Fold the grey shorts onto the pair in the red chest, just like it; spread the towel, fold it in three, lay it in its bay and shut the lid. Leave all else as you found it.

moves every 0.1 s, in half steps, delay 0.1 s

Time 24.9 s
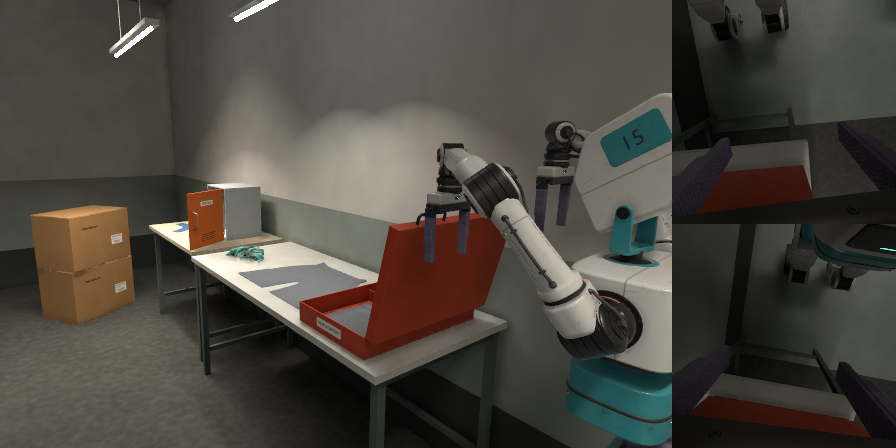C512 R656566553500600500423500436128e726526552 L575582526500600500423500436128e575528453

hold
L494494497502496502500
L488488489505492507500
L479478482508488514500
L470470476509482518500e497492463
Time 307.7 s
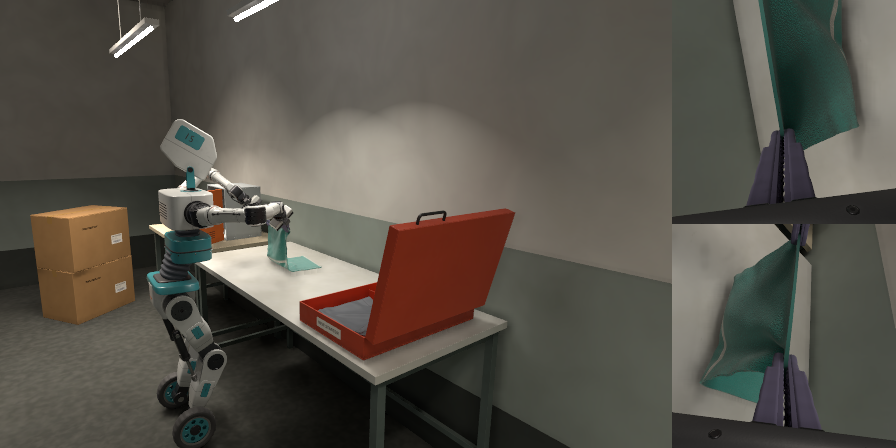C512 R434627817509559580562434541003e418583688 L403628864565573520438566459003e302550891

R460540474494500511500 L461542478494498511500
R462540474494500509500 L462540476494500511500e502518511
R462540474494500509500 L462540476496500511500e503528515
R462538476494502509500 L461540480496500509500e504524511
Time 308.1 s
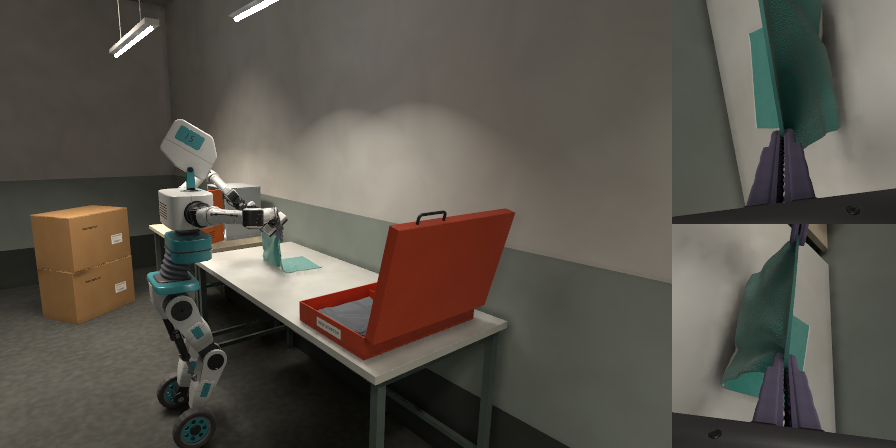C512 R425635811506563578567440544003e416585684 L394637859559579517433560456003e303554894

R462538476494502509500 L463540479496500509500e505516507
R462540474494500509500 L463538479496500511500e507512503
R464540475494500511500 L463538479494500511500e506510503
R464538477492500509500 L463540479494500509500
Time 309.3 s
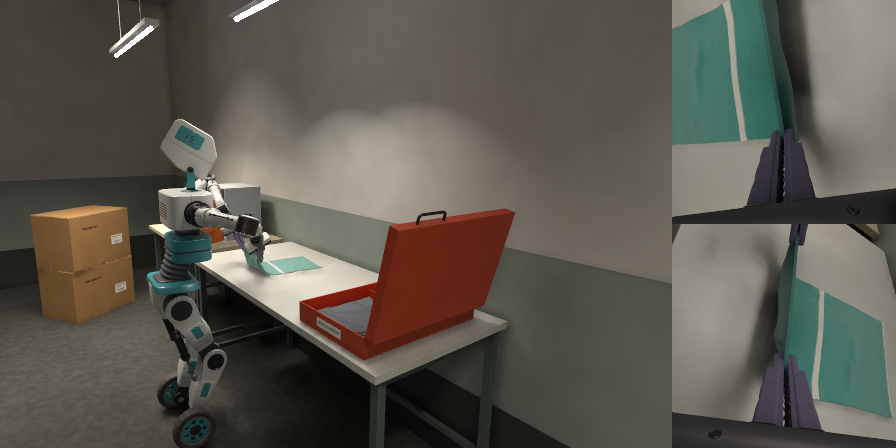C512 R400661796495572569578460548003e411592678 L371663845542590505422539452003e306568898

R469532480494500509500 L471532482496500509500
R471530480494500509500 L471530482494502509500
R471528480494500509500 L472528484494502509500
R473526483494500509500 L472528484497500507500e505528505
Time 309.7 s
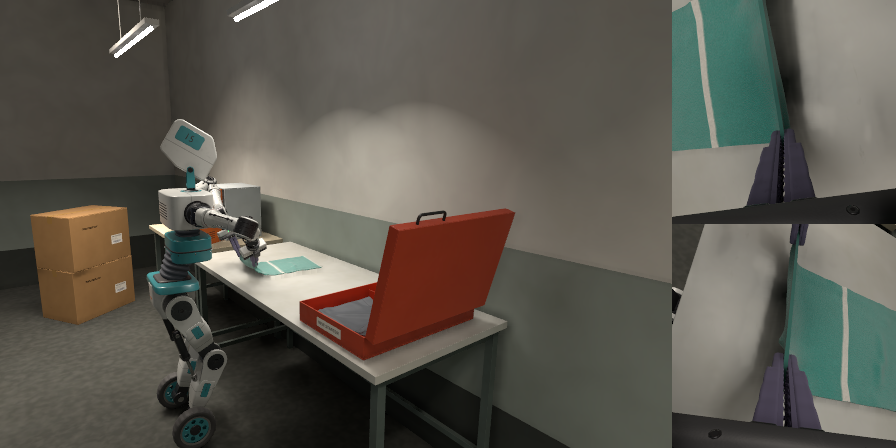C512 R394668792490574566581467549003e410594677 L364669841536593502419532451003e308572899

R475524483497500507500 L474526485497500507500e503536505
R475524483497500507500 L476524487497500507500e498528508
R477524483495502507500 L476522487497500507500
R476522485495500507500 L476522487497500507500
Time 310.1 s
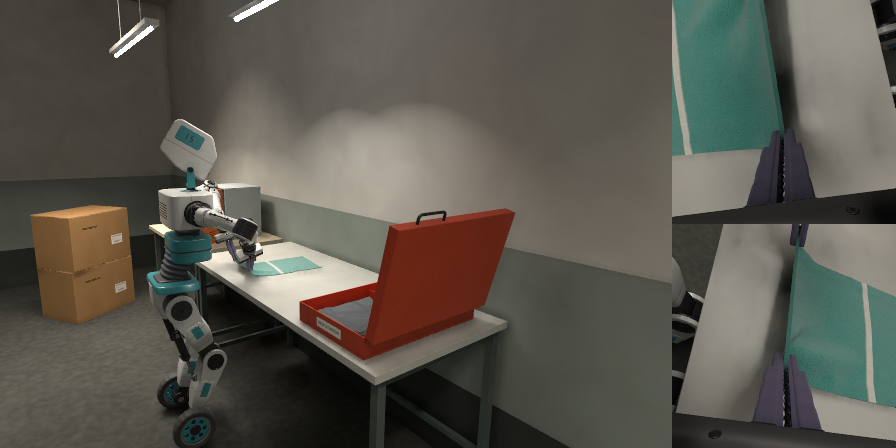C512 R388673789486576564583473549003e410596676 L359675838532595499418527450003e308579900

R476520485495500507500 L478522488497500507500
R478520486495500507500 L480518488497500507500
R484514489497500506500 L483514491497500506500
R489510492497500504500e503496505 L487510493497500504500
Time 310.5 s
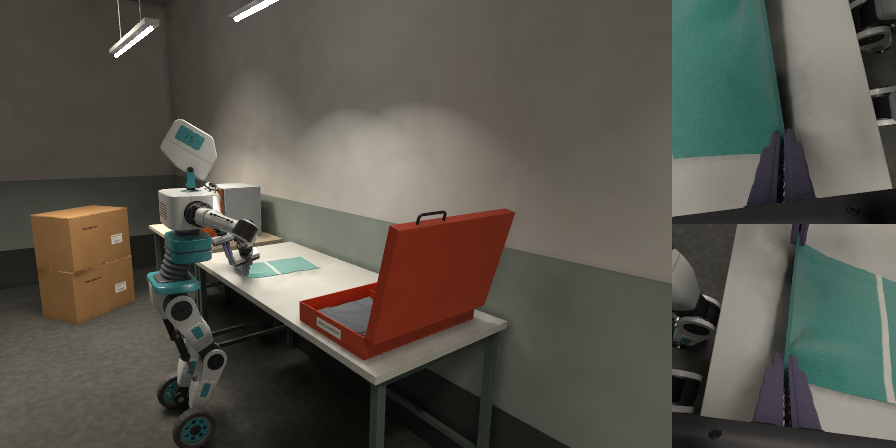C512 R384677786483577562584478550003e409597676 L354679835527596496417522450003e309582900

L493506497
L498502500500500502500
hold
hold
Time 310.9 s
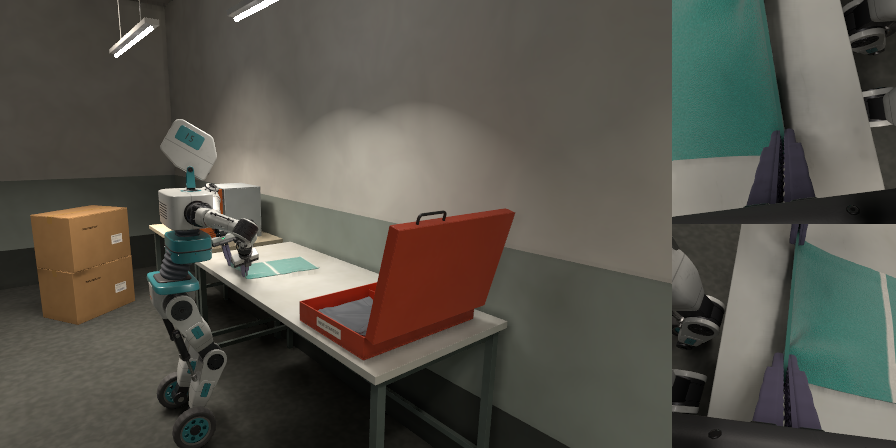C512 R383678785483577561584479550003e410596677 L353679834527596495416521449003e309582900

R500500500500500502510 L502500502500500502510
R500500500500498502522 L502500502500500502522
R502500498
R502498498500500502537 L502498502500500502538
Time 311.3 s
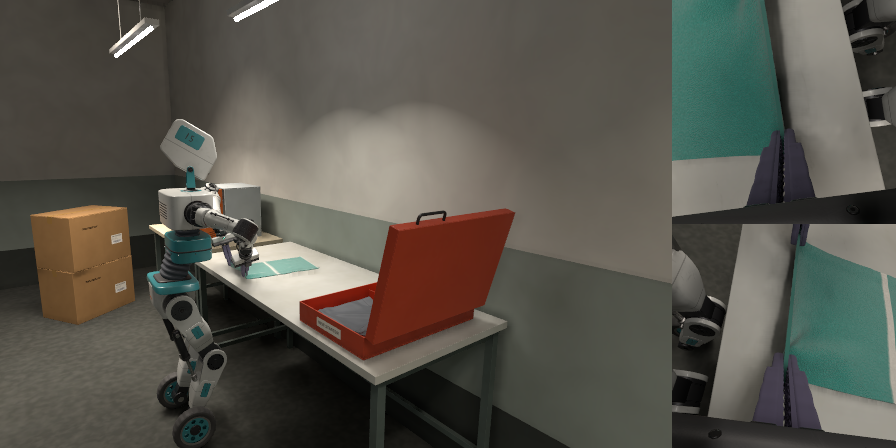C512 R383678785481577561584480551009e410596677 L353680835526597495416520449024e309582900

R502496500 L502496500500502502500
R502496502498500500522 L502494500500502502512
R502492502496500499500 L504490501500500502500
R504486501494500501510 L504486503499498504509
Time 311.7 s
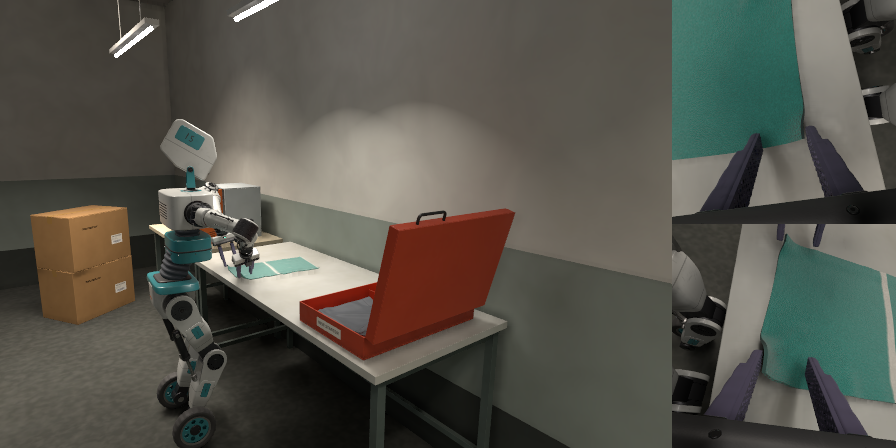C512 R383677785481578560584481551053e410595677 L354678835524597495416518450053e309580900

R506474501490502500500 L505472505501500504500
R507460503484502497508 L507456505501500506509
R509450504485502495500 L507448507501500506500e489454496
R513448507487502495504 L510446510501500504503e487454493
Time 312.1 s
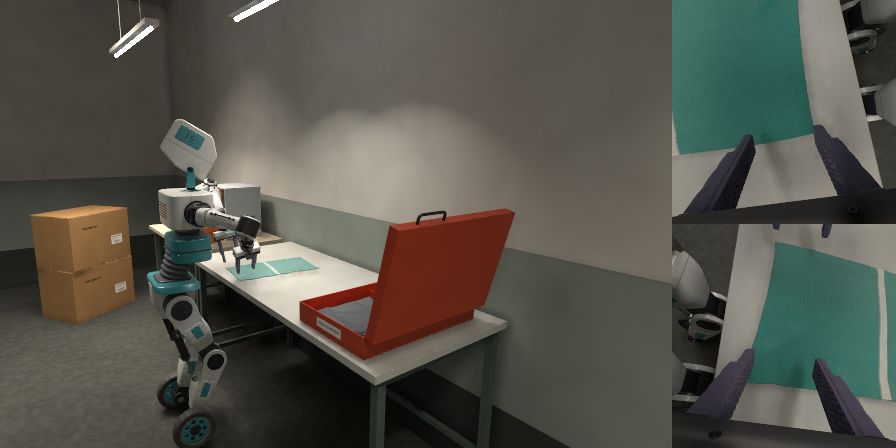C512 R385668786484584552584485551071e413592680 L355669836520598495415515449071e308573899

R522448512489502492500 L518444512502500498500
R527448517494502489503 L525446517503500494504
R532446523496502487500 L534446523502500490500
R539444528498502487504 L542442526502500490503
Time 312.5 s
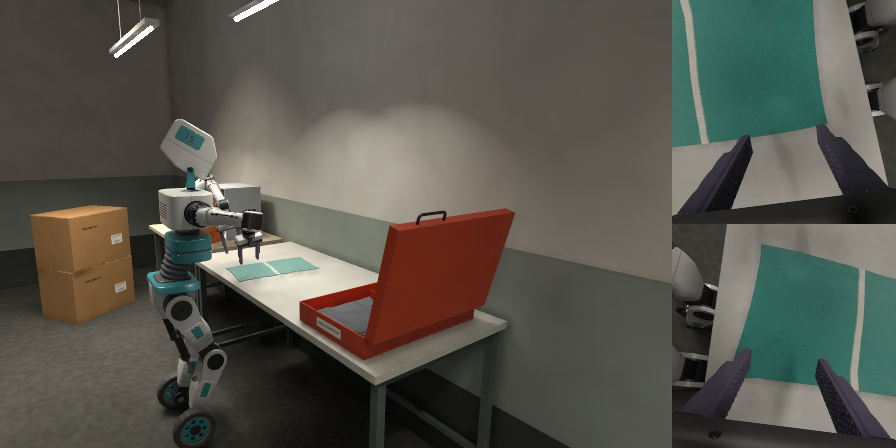C512 R391656789491588547584481551078e417586686 L361657840524597497416519450078e302566899

R547442531496502487500e516460532 L549440530504500491500
R551442532496502487500 L553442531504500491500
R545452531498502489500 L546452527502500492500e491480494
R532466523500502492500 L533466521501500494500
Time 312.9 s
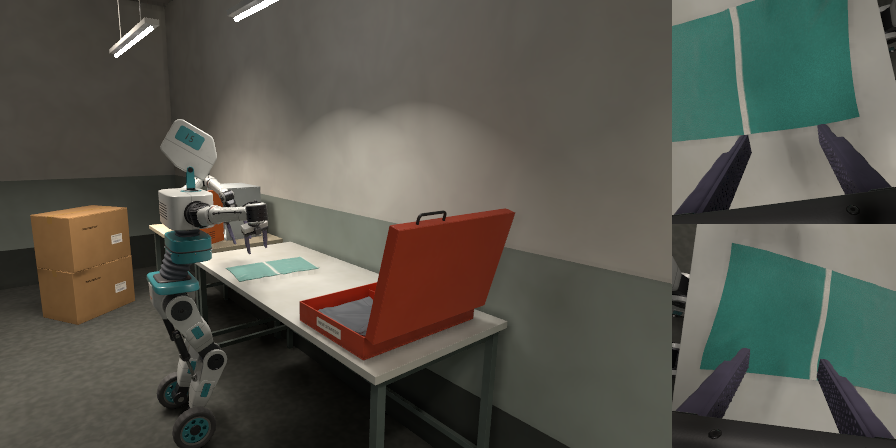C512 R401644796500589545583475550082e420579693 L371644846530595499417525450081e299562898

R518482512 L518482510
R506494503500500498500 L506494503502500498503
hold
hold
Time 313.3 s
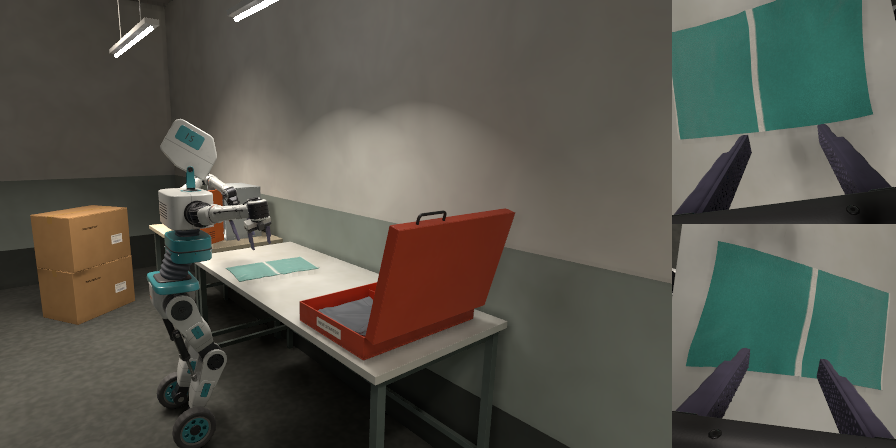C512 R403642798502589545582473550082e420577694 L374642848532595500418527450081e299561898

hold
hold
hold
hold
R493504497496506501500 L495504493497494504500
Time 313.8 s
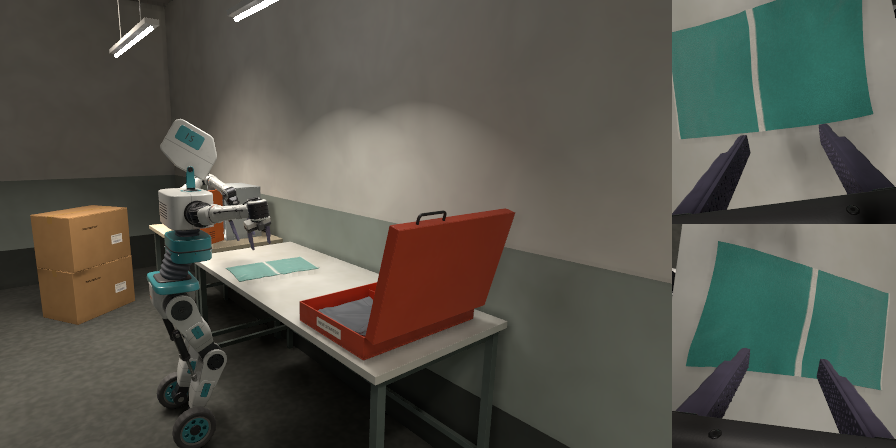C512 R403642798502589545582473550082e420577694 L374642848532595500418527451084e299561898

R483508493493514505500 L490508488497484506500
R475512491489522504500 L485512483497476507500
R470518486487526506503 L480518478496472509500
R468524486486526508500 L478522475494468509500
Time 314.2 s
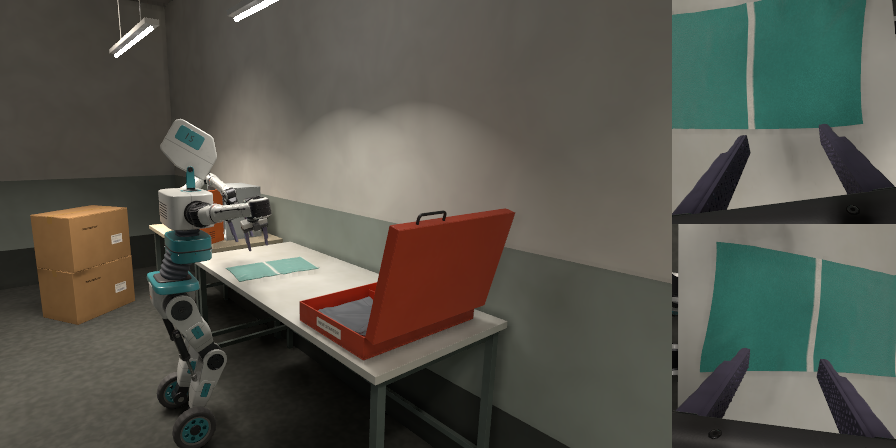C512 R398644796505593538590479538082e422575701 L370645844526597502426521437084e304559896

R470526486486528508500 L478526477494468511500
R468528486484528507500 L478528479496468511500
R470532484484528507500 L479530480496468509500e533498486
R473534483486528508500 L479534480494468509500e531502488
